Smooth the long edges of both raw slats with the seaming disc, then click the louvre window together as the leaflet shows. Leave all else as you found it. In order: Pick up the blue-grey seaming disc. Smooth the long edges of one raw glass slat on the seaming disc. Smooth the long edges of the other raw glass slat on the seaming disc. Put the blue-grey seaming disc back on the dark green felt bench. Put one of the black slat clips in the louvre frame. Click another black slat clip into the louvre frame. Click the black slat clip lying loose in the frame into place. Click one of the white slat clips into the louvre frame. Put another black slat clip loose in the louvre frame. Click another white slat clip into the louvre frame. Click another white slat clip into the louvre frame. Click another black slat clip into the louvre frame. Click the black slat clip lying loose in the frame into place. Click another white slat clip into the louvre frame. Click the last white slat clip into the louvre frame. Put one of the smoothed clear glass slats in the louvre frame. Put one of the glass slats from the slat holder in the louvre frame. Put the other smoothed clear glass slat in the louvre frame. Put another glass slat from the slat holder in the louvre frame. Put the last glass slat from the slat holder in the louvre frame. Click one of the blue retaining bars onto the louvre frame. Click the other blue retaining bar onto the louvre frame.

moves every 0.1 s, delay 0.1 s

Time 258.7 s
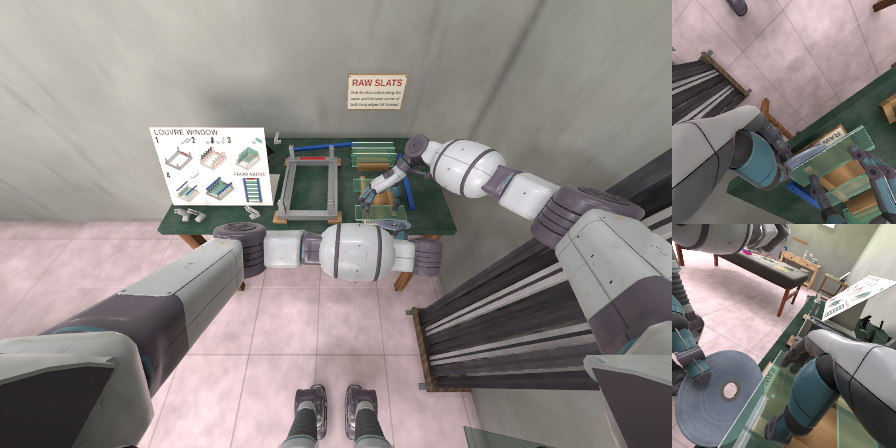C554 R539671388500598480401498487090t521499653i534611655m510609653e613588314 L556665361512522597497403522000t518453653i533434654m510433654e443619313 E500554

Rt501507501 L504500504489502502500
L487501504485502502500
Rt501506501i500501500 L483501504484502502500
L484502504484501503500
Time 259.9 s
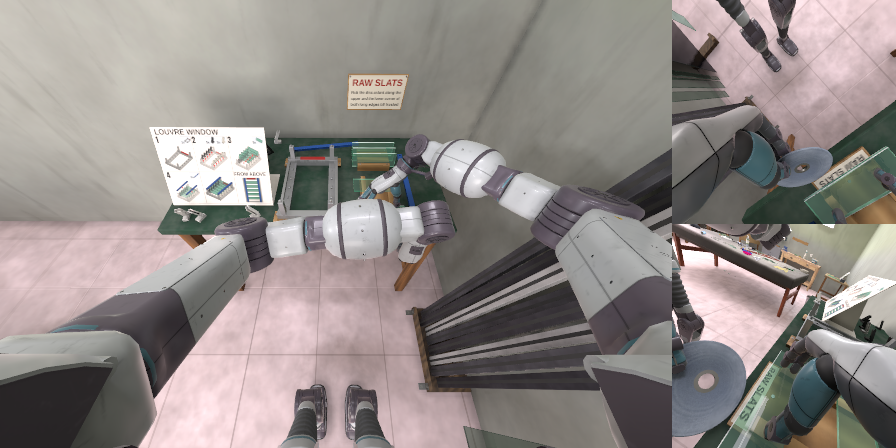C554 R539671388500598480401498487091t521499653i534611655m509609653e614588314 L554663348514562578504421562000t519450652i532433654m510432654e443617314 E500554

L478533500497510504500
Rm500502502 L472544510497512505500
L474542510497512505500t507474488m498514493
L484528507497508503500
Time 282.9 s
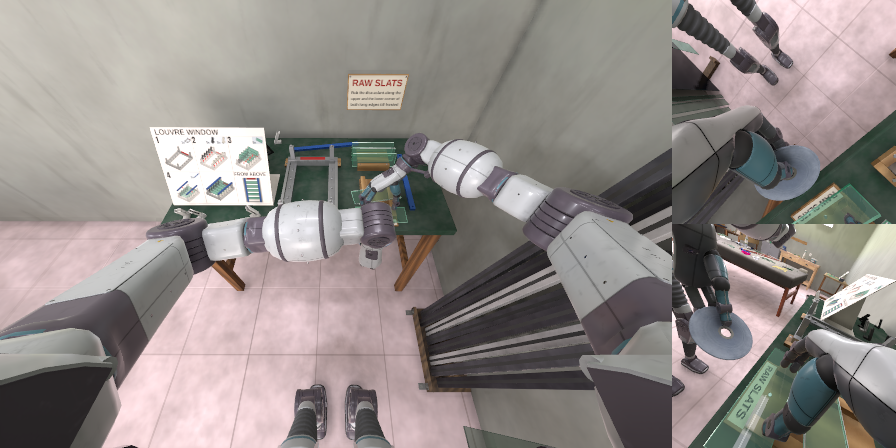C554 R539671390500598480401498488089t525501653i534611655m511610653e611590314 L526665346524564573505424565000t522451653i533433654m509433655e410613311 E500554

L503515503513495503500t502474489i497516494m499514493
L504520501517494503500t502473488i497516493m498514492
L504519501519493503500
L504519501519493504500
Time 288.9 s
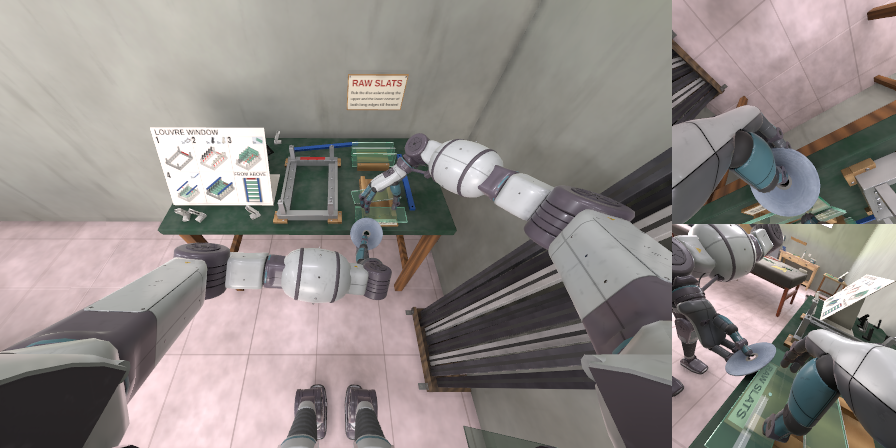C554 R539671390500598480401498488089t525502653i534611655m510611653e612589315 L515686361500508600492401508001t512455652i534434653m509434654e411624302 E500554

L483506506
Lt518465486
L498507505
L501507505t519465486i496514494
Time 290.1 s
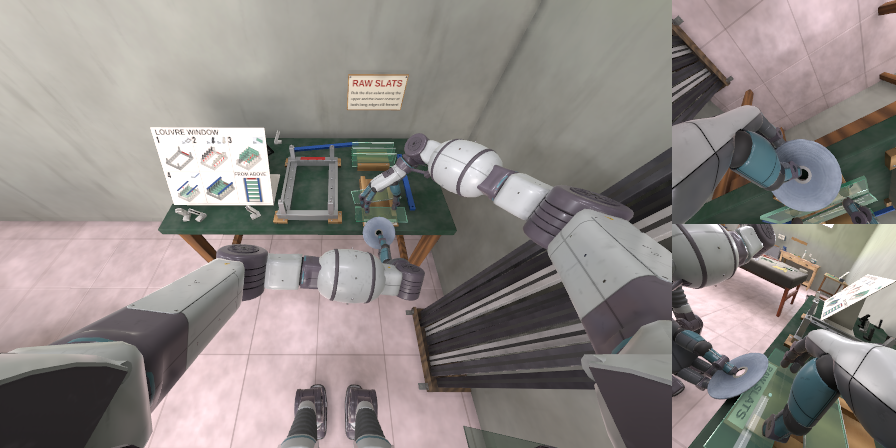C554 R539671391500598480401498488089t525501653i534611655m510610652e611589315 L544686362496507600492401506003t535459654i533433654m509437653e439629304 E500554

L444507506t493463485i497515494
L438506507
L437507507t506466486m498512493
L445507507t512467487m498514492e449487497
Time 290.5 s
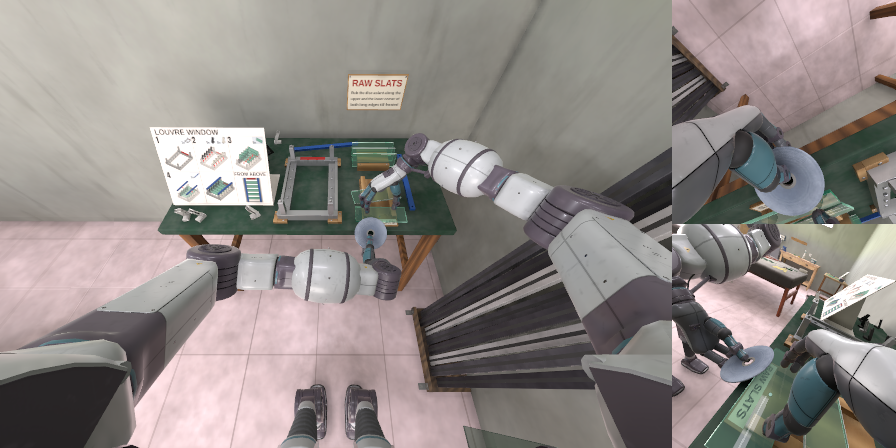C554 R539671390500598480401498488089t525501653i534611655m510611653e612589315 L521686361499508600492401508001t517456653i535434654m509435654e417626302 E500554

L486506505e488494502
L530506505t514466487e530504507
L557506505e555510507
L563505508t505466486i496514494m499512493e561508506
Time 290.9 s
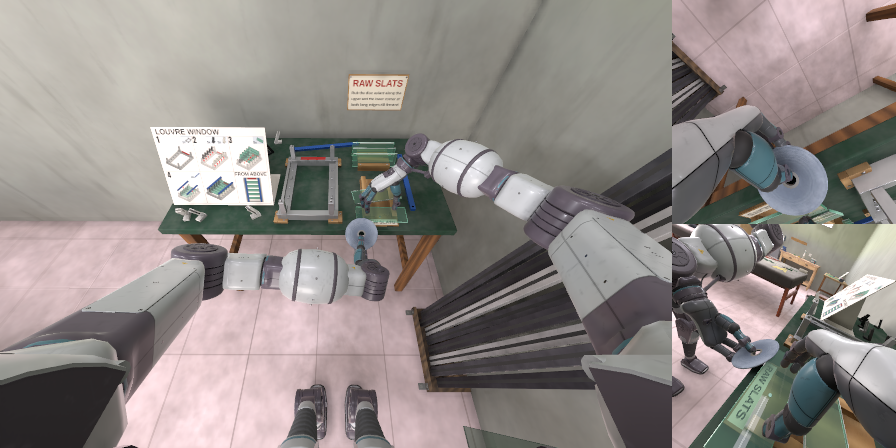C554 R539671390500598480401498488090t524500653i534611655m510610653e612589315 L525686361499507600492401507002t525458654i535433654m508437653e422626303 E500554

L563506505t498464486m500509495e561506504
L555507503
L513507504
L469506505t501465486i497511496
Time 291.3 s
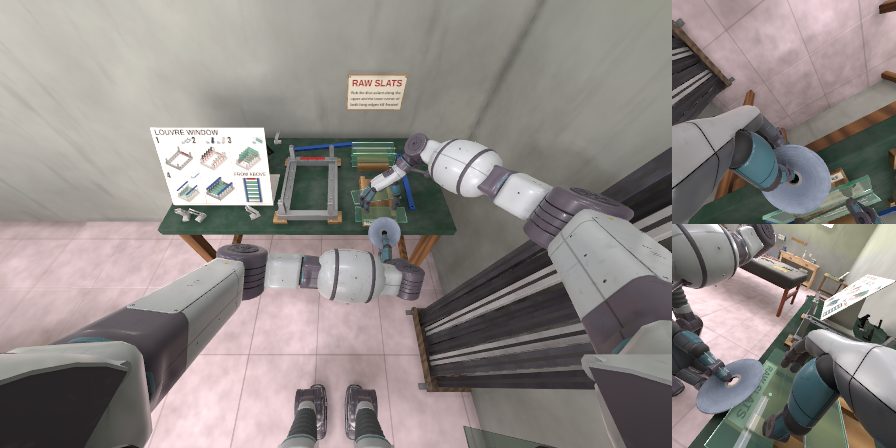C554 R539671390500598480401498488089t525501653i534611655m510611653e611589315 L544686361497507600492401507001t523457654i534435653m509437653e439628304 E500554

L442506506
L437506506
L438506506t508466486m498511493
L446507506e451488497
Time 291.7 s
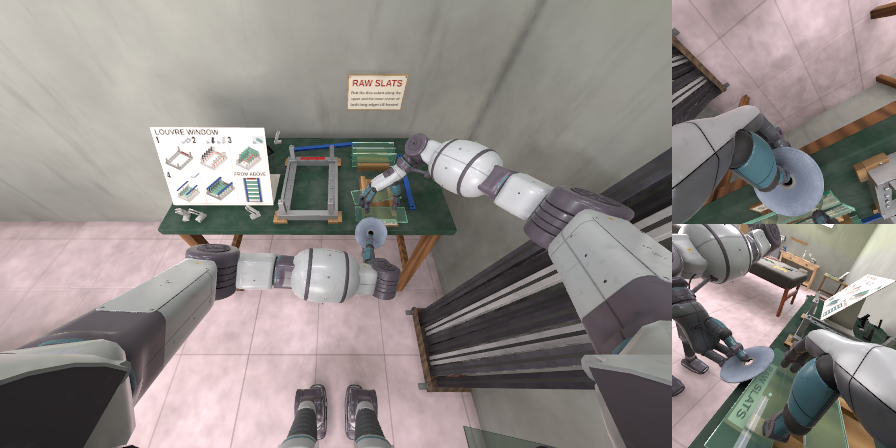C554 R539671390500598480401498488089t525501653i534611655m510611653e612589315 L521686361499508600492401508001t514456653i534434654m510435654e417626302 E500554

L485507506t512466487m497512493
L528506505
L556506504
L562506505
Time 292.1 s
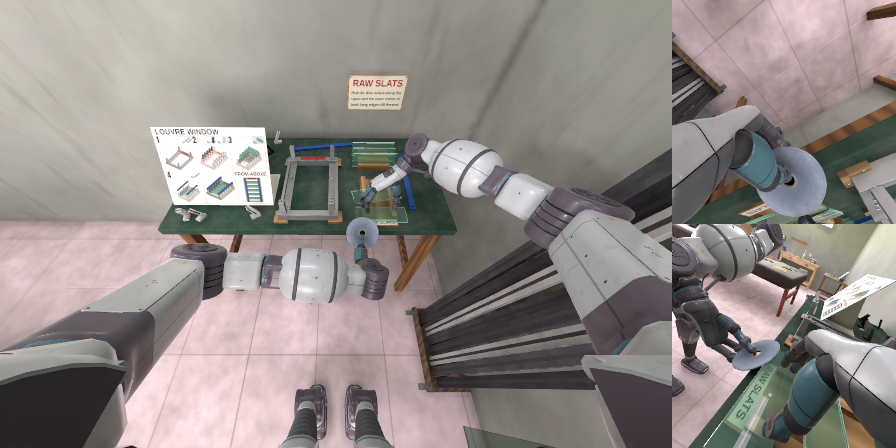C554 R539671390500598480401498488090t525501653i534611655m510610653e612589315 L526686361499508600492401507002t518457653i535433654m507436653e422626303 E500554

L562506504
L553506503
L514505503
L471506504e472494503
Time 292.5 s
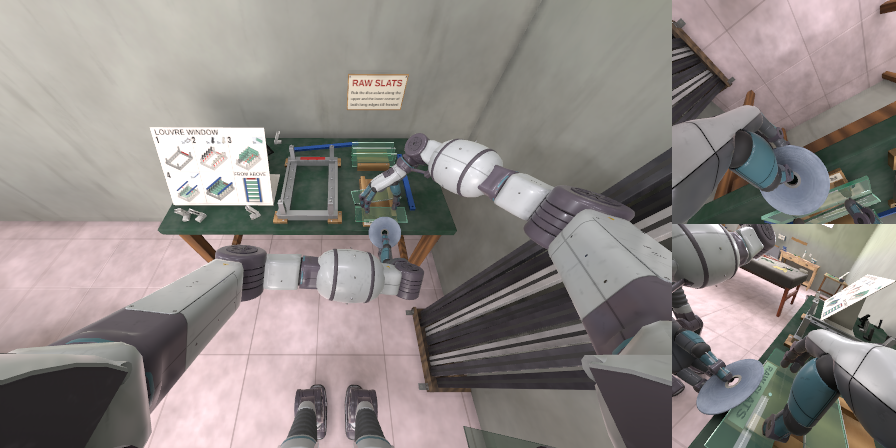C554 R539671390500598480401497488089t525502653i534611655m510611653e611589315 L543686361498508600492401508002t520457654i534434654m507436653e439629303 E500554

L443507506
L437506506
L437506506
L447505506
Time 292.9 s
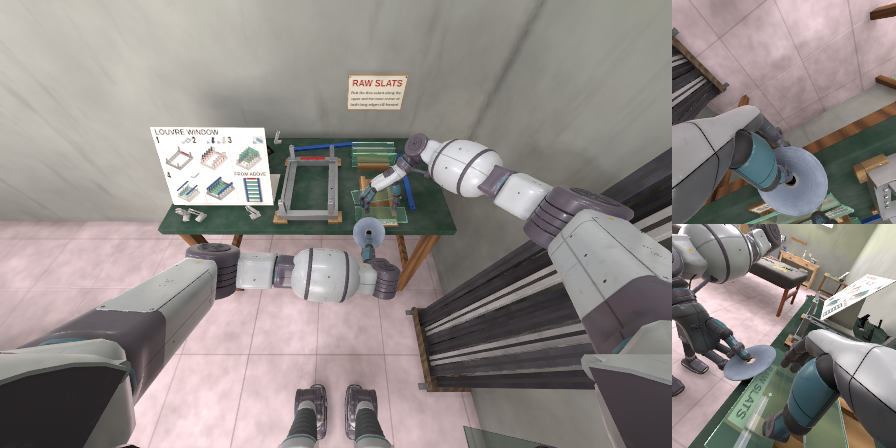C554 R539671390500598480401498488089t525501653i534611655m510610653e612589315 L520686361499508600492401508001t518457653i534434654m507436653e417625302 E500554

L487506505
L529506504
L557506503e555509508
L563506504i496513495m501509495e561508508
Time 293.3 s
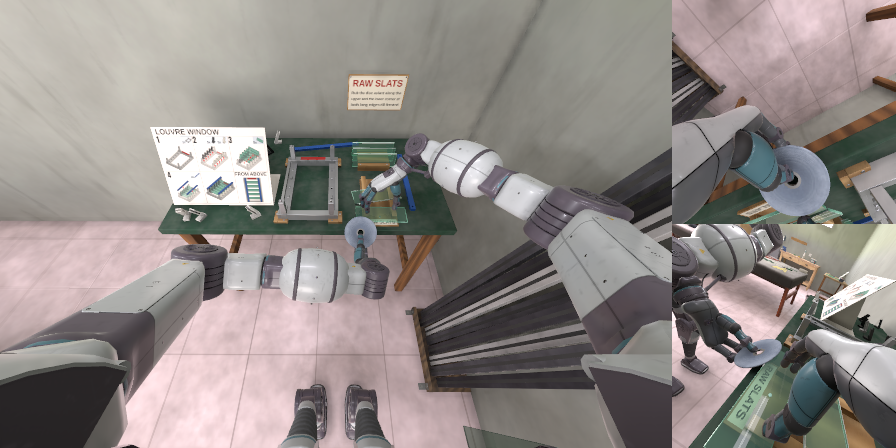C554 R540671391500598480401498488090t524500653i534611655m510610652e612590315 L522686362498508600492401508002t522458654i534433654m507437653e417625302 E500554

L563506504e562506505
L554507504t499464485e553504502
L514506505
L470506505
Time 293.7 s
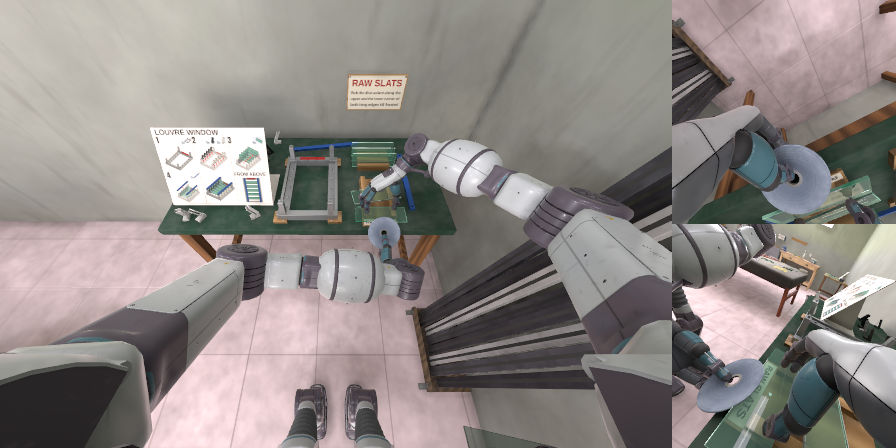C554 R539671390500598480401498488089t525501653i534611655m510611653e611589315 L544686362497507600492401507002t523458654i533434654m510437653e439628304 E500554

L442506506
L436506506
L437506506
L446507506t511465486m498511494e451488497
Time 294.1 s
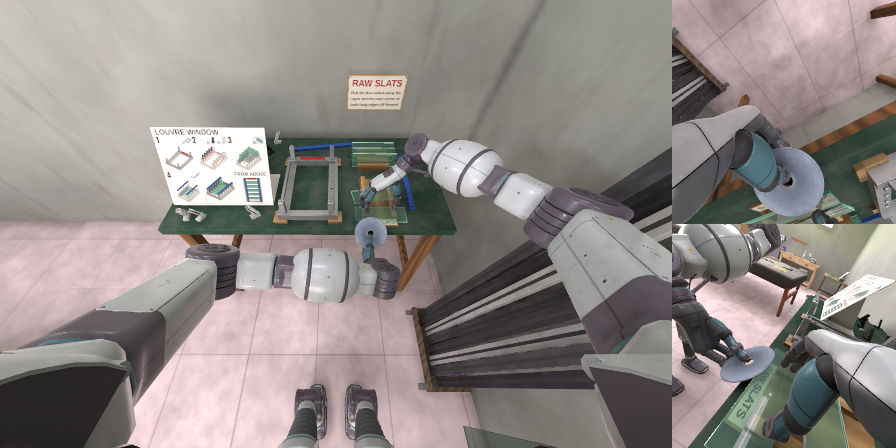C554 R539671391500598480401498488089t525501653i534611655m510611653e612589315 L521686361499508600492401508001t514456653i533434654m510435653e417626302 E500554

L485506506
L528506505
L556506504t514466486m497512493
L563506505
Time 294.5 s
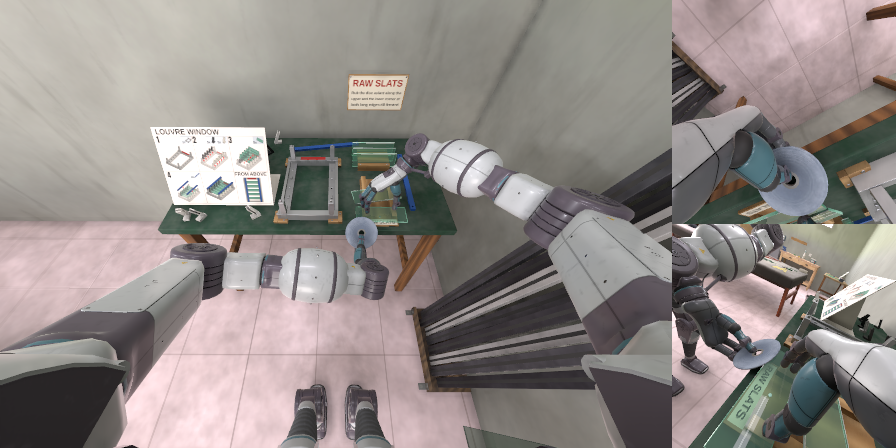C554 R540671390500598480401498488090t524500653i534611655m510610652e612589315 L522686361499508600492401507002t520457654i533433654m510437653e416625302 E500554

L564506504t503464485m498509495
L554507504
L514506504
L470506504e471495503
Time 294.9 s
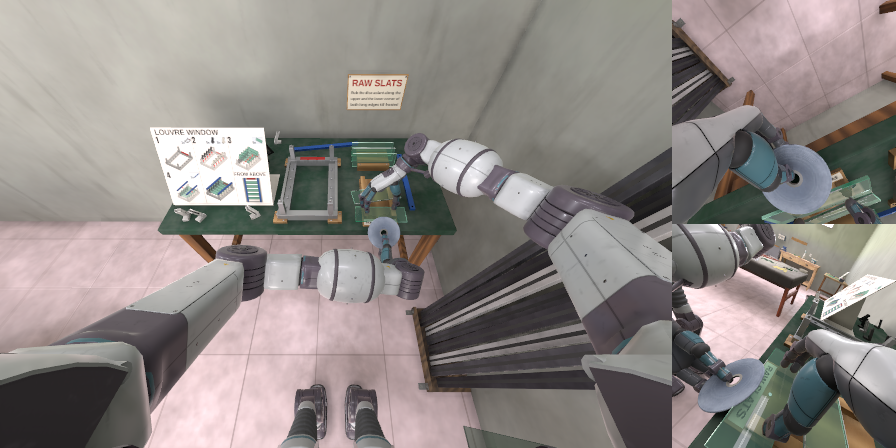C554 R539671390500598480401498488089t525502653i534611655m510611653e611589315 L543686361497508600492401507002t522458654i533434654m507437653e439629303 E500554

L443506505e445491503
L437506506e440489500
L437506506
L442507506
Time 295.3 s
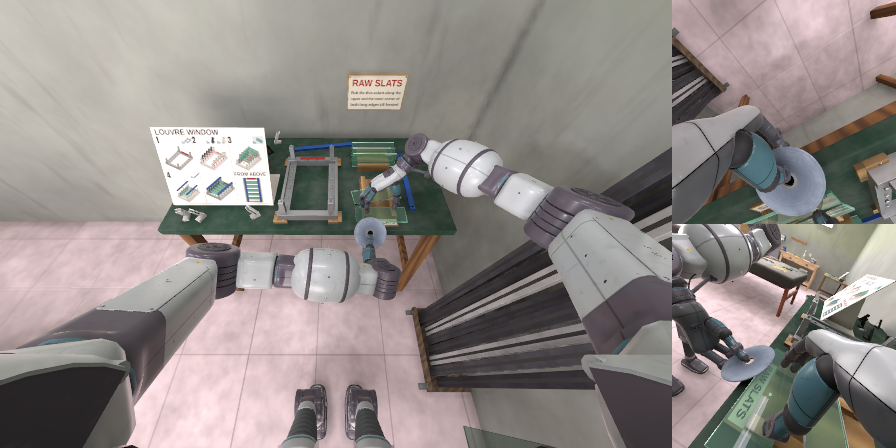C554 R539671390500598480401498488089t525501653i534611655m510611653e612589315 L521686361499508600492401508001t516457653i533434654m508436653e417625303 E500554

L462506505
hold
L496506505
Lt513466487m500512494
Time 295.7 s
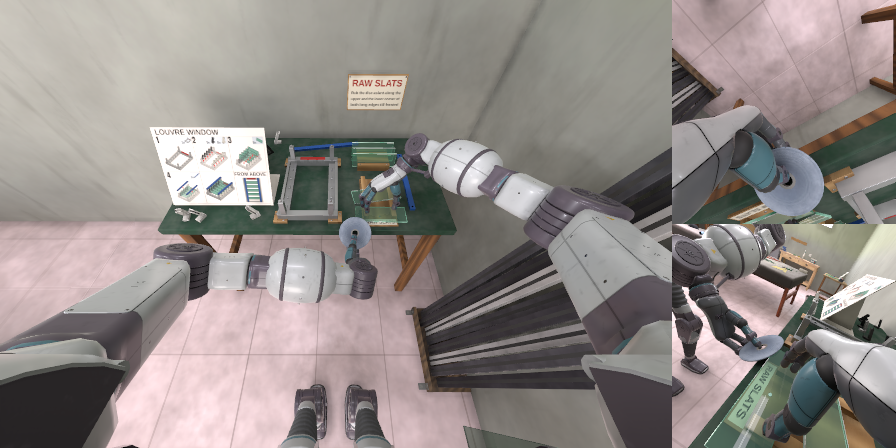C554 R539671390500598480401498488089t525501653i534611655m510611653e612589315 L511686361500508600492401508001t514456653i533434654m508435654e408623301 E500554

L502507505
L521507505
L544507505
L559506505
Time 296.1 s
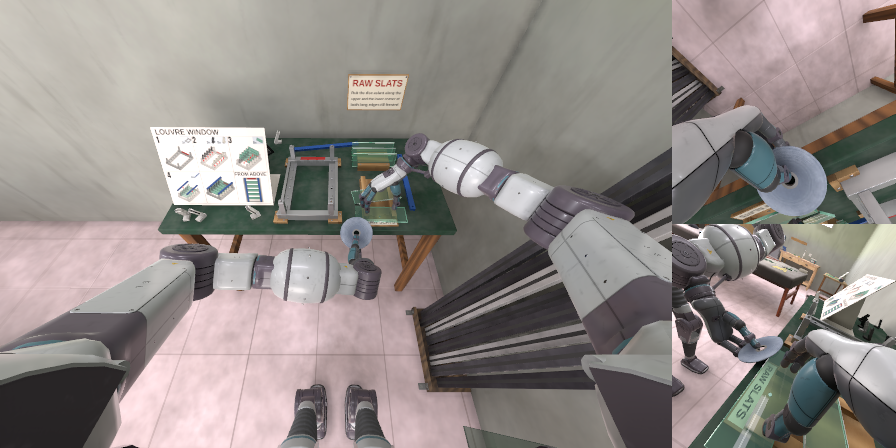C554 R540671390500598480401498488090t524500653i534611655m510610652e612590315 L519686361499507600492401507002t522458654i533433654m509437653e416625302 E500554

L563506504e562507508
L563506503
L561506504t501463485m499508495
L550507505496503504500
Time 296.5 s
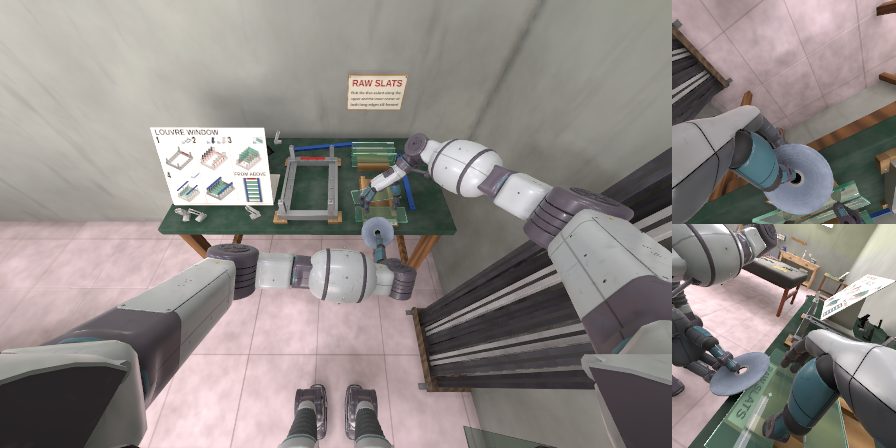C554 R539671391500598480401498488089t524501653i534611655m510610652e611589315 L543686362497507600492401507002t525458654i533433654m509438653e440628304 E500554

L541507504496506507500t500464485i498513495
L533506505496507509500
L527505505496507508500
L499506505495505506500
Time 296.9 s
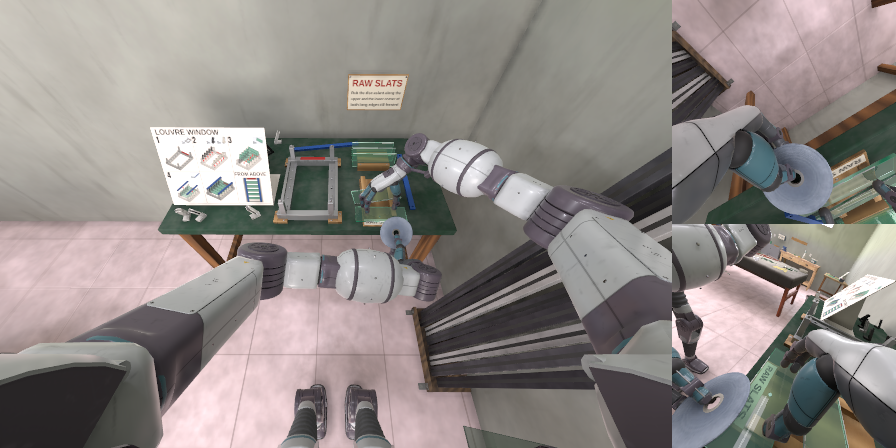C554 R539671390500598480401498488089t524501653i534611655m510610653e612589315 L556686362503506600501400506002t524458654i534433654m509438653e452628305 E500554

L467507505t499464485i497512496
L444507506
L438507506e441494505
L438506506e443492503
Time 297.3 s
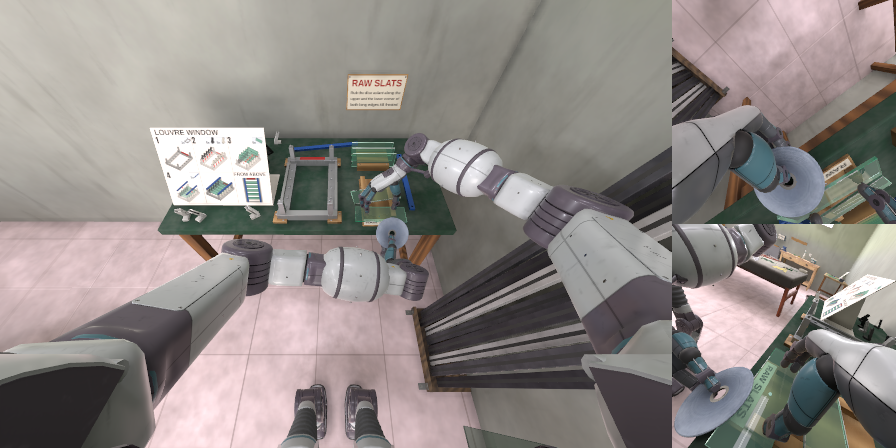C554 R539671390500598480401498488089t524502653i534611655m510611653e612589315 L541686361507508599504400508002t513456652i534432655m509435654e436626306 E500554

L447506506t512466487i497514494m499511494e452492501
L485506506
L527507505
L554506505t513466487m498512494
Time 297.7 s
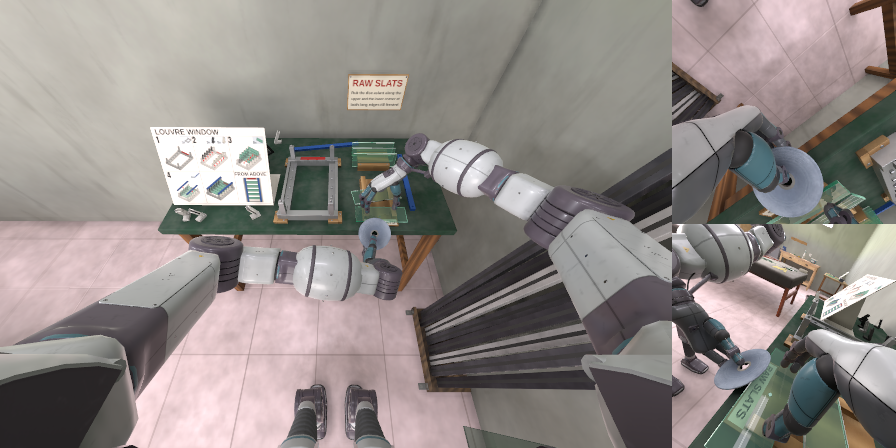C554 R540671390500598480401498488090t524500653i534611655m510610652e612589315 L534686361507508599503400508002t518457653i535432654m509436653e430625307 E500554

L561506505
L562506505t504464485m499509495
L553506504
L515506504t499463485i496513496m499507496
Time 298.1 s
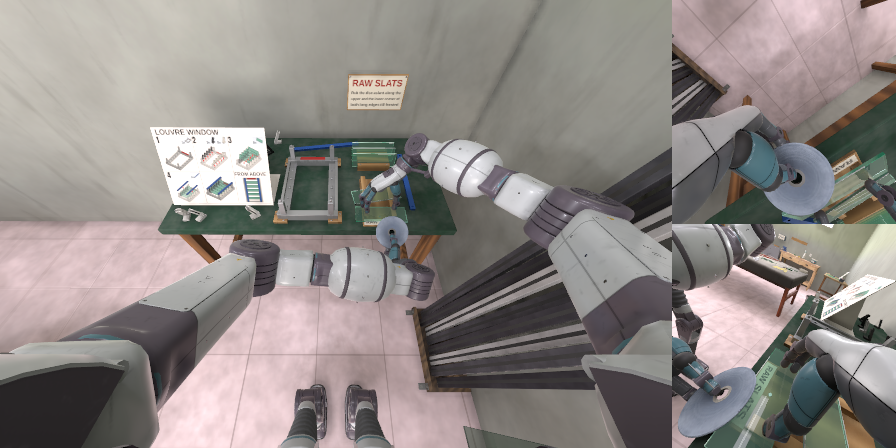C554 R539671390500598480401498488089t524501653i534611655m510610653e612589315 L556686362505507600503400507002t526458654i535432654m509438653e452627306 E500554

L473507504
L446507505e446495507
L439507505e442493505
L438506506t509465486i497515494m500509495e442492502
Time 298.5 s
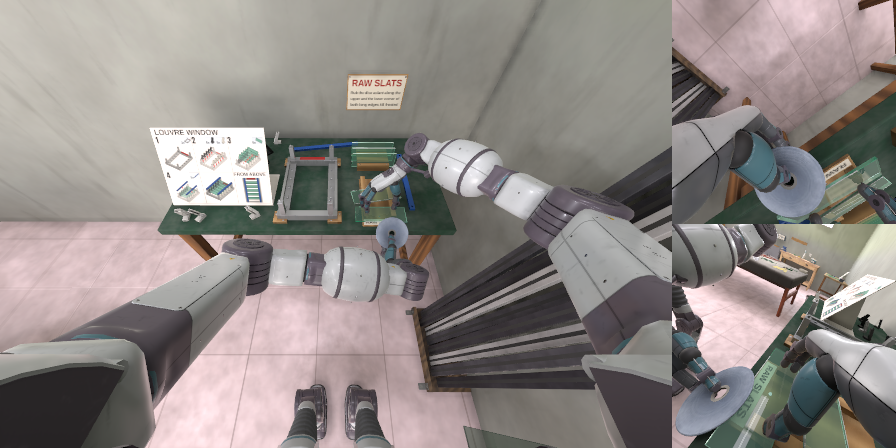C554 R539671390500598480401498488089t524501653i534611655m510611653e612589315 L541686361507508599504400508002t514456653i534431655m507436654e437625307 E500554

L447506506e451493499
L485506506e488498500
L527507505t513466486i496513495m500511494e530504501
L554507505e555507501
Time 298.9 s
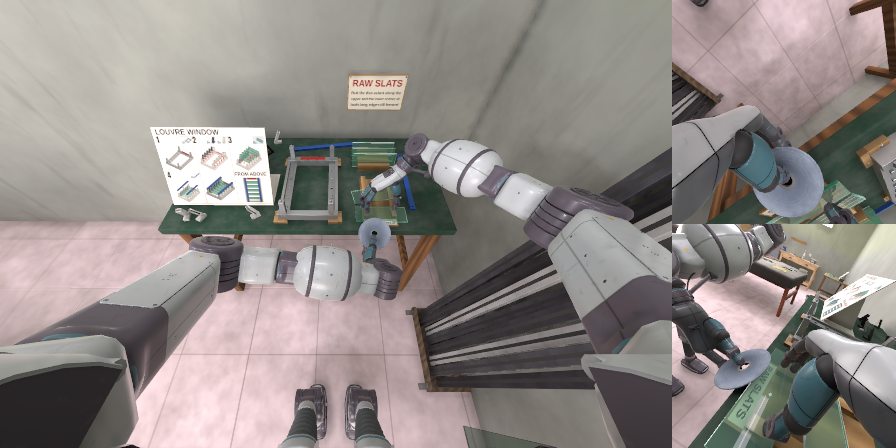C554 R540671391500598480401498488090t524500653i534611655m510610652e612589315 L531686362507508599504400508002t516457653i535432654m508436654e426624307 E500554

L561506505e561506500
L561506504e561504498
L553506504t500464485m498508495e553501497
L515506504e515499500
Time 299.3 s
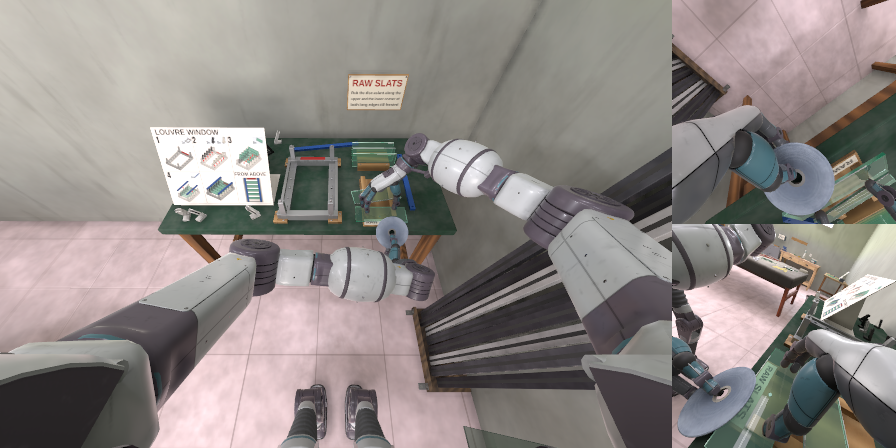C554 R539671390500598480401498488089t524501653i534611655m510610652e612589315 L553686362505507600503400507003t526458654i535431654m509438653e447626306 E500554

L473506505e472498504
L445507506t499464485m500507496e446497506
L439507506e441495504
L438506506t509465486e442493501
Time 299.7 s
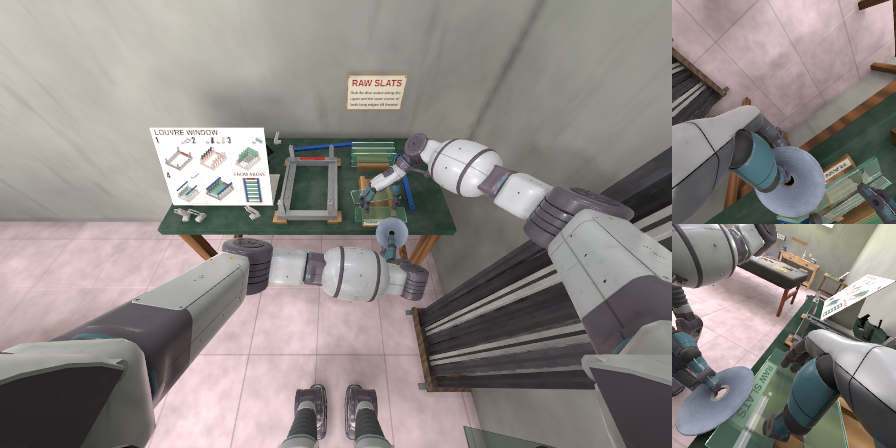C554 R539671390500598480401498488089t524502653i534611655m510611653e611589315 L544686361506508600504400508002t514456653i535432654m509436654e442626307 E500554

L447506506t513466487m498511494e451493499
L485506506e489498500
L527507505e530505501
L554506504t514466487i496514495e555507501
